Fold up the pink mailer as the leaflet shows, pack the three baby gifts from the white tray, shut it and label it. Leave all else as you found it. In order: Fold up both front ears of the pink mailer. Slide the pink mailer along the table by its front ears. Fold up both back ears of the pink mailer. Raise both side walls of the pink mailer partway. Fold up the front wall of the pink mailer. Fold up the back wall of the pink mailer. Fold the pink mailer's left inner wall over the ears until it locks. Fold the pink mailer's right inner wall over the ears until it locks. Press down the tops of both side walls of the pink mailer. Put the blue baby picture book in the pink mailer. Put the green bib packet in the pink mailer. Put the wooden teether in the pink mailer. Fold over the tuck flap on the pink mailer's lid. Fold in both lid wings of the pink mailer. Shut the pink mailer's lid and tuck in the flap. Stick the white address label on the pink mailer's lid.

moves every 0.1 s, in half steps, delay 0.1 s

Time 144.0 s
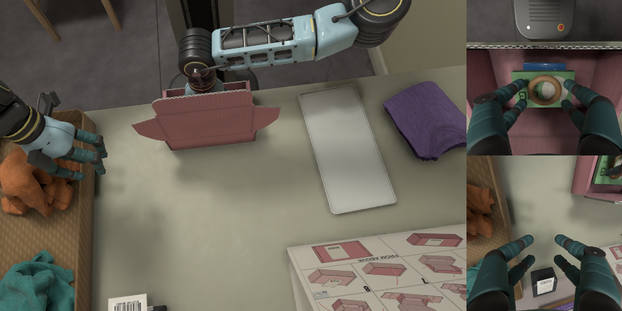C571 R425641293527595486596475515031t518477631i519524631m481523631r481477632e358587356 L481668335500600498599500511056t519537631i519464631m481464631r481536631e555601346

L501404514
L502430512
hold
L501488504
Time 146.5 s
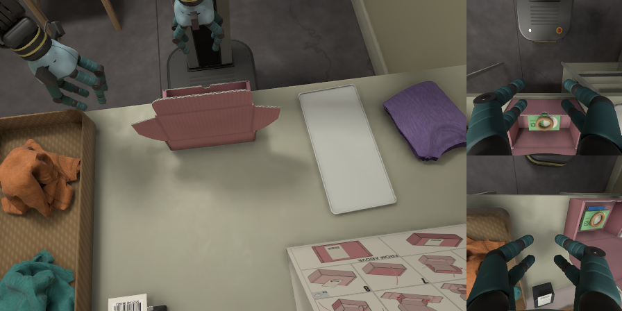C571 R420641331527595486596475515031t518477631i519524631m481523631r481477632e353586394 L475653376500600498599500511056t519537631i519464631m481464631r481536631e551593383

hold
hold
hold
R505496496492486497500t500501500i500498500m500498500r500503499 L501482491485500499500t500493500i500507500m500507500r500493500
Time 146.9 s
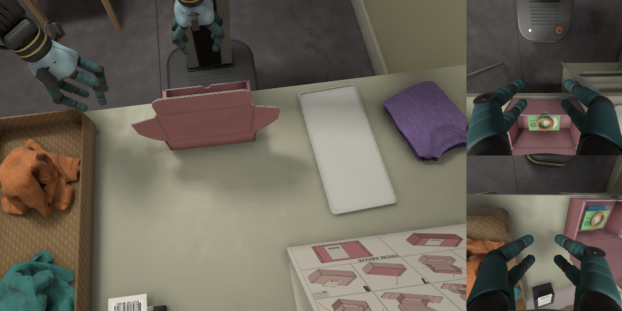C571 R420641331527595486596475515031t518477631i519524631m481523631r481477632e353586394 L475654375500600498599500511056t519537631i519464631m481464631r481536631e551593383

R510492487486472492500t500505499i500491498m500491498r500510497 L500468477471500498500t500488500i500512500m500512500r500488500
R512490482481462490500t500501500i500499500m500499500r500502500 L498454467458500497500t500488500i500512500m500512500r500488500
R514490482480460488500t500506498i500490497m500491497r500509497 L497452465455500496500t500488500i500512500m500512500r500487500
R514490482478460487500t500499501i500502501m500502501r500497501 L497450465453500495500t500489500i500512500m500512500r500488500
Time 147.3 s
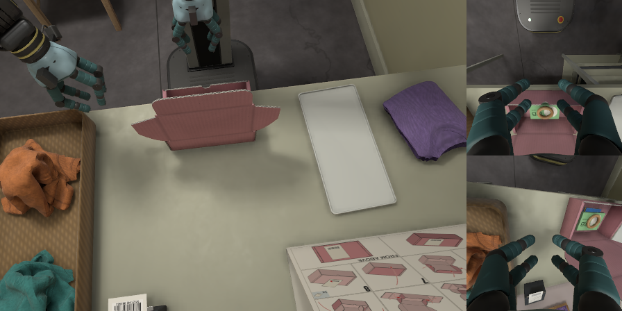C571 R422640329532593485592473528023t518479631i519519631m481519630r481482630e353587395 L475650372502599486599500511037t519527631i519473631m481473631r481527631e550589383

R514490482478458487500t500499501 L497452465454500497500t500494498i500510497m500509497r500490497
R514488482478458487500 L499452464454500497500t500496500i500504500m500504500r500495500
R514488480479458489500 L499452464454500497500t500494498i500508497m500508497r500491497
R514490480479458489500i500501500 L499452464455500496500t500487495i500519492m500519492r500480491
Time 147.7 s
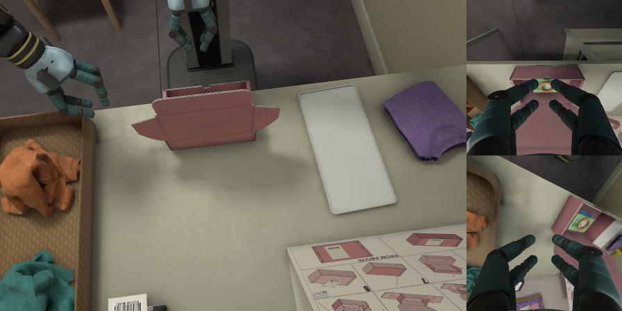C571 R424639326543589483580471553025t518479631i519520631m481520631r481481631e353588395 L475641365504591460599500511017t519517630i519484630m481484630r481515630e548583382

R515490479479460489500r500499500 L497452465454500497500t500497499i500505499m500504499r500495498
R516490481480460488500 L499452464454500497500t500493498i500511496m500511496r500489496
R516490481480458488500 L499452464453500495500t500507503i500490504m500492504r500509504e477464500
R514488480478458487500 L499452464453500495500t500506503i500491504r500509504e475464501
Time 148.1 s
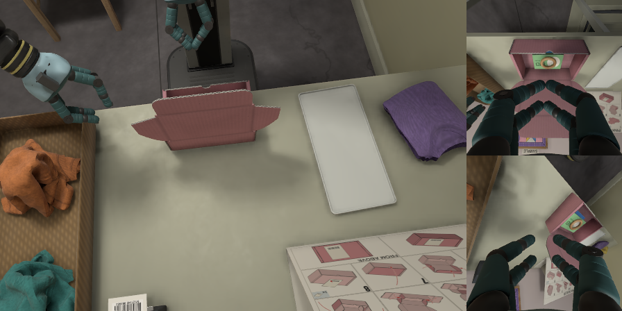C571 R427637322553583485563474573026t518479631i519521631m481521631r481479631e354590393 L474633358507578437599500511000t519509628i519494627m481492628r481506627e545578382

R514490480478458487500 L497452465454498497500
R514490480478458487500 L497454465454500497500
R516490481479458489500e520506475 L499454464455500496500
R516490481479460489500 L501454463455500496500
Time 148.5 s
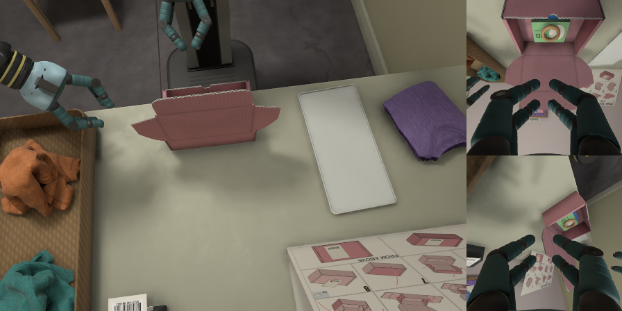C571 R429635318562577490541479589026t518479631i519521631m481521631r481479631e356592390 L474625351510558419599500512013t519515631i519486631m481486631r481514631e541572382

R515490479479460489500 L500454461454500497500
R514490480478460487500 L498454462454500497500
R515490479480458486500 L498454462454500497500
R519492482480460488500 L498452462454500497500
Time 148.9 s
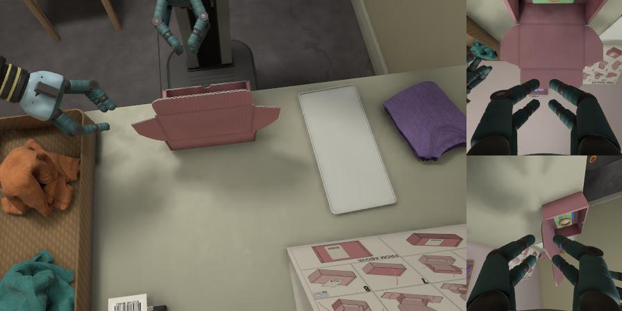C571 R431634315569572497517488598026t518479631i519521631m481521631r481479631e360593386 L474617344511535407599500512013t519515631i519485631m481485631r481515631e537569382

R522498485481466490500 L498454462454500497500e469480503
R531512492487476494500 L499456460455500496500
R540526499492486497500 L500458455457500495500
R551540504 L502464444464500497500
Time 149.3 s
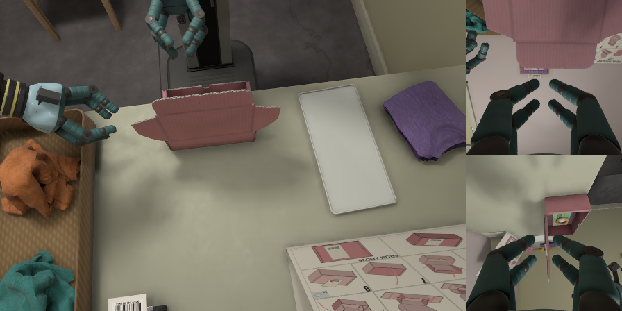C571 R435634312574567505496498600026t518479631i519521631m481521631r481479631e366595381 L473609336512509401599500512013t519515631i519485631m481485631r481515631e533566383

R559548507 L507474429471500498500
R566554509e526520484 L509488406482500498500
R564554510e525518486 L511498397
R547540510 L509502419
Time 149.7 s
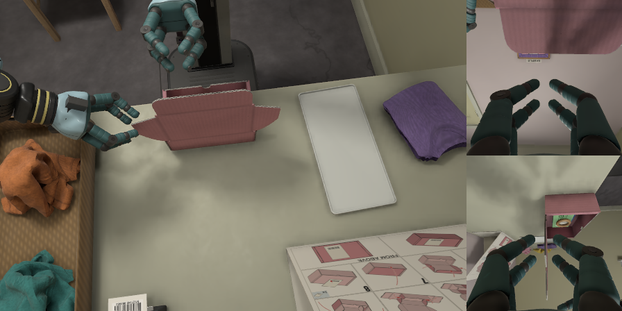C571 R444641313574567506493499600026t518479631i519521631m481521631r481479631e370599378 L474603325512491401599500512013t519515631i519485631m481485631r481515631e531565383

hold
R508504505 L504500488
hold
hold
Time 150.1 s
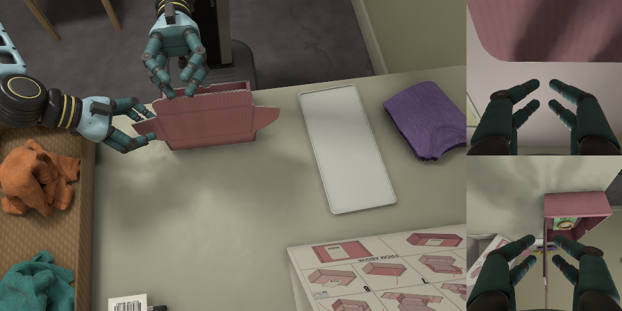C571 R450646313574567506493499600026t518479631i519521631m481521631r481479631e372600377 L475604314512489401599500512013t519515631i519485631m481485631r481515631e531567382

hold
hold
hold
R503498501
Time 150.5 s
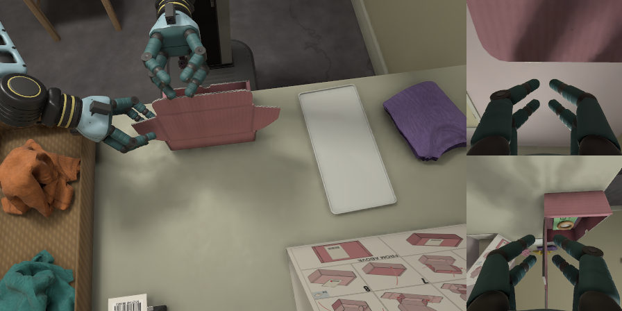C571 R450646313574567506493499600026t518479631i519521631m481521631r481479631e372600377 L475604314512490401599500512013t519515631i519485631m481485631r481515631e531567382

hold
hold
R503498503
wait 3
Rt500506500i500495500m500494500r500505500 L501504504
L502510506
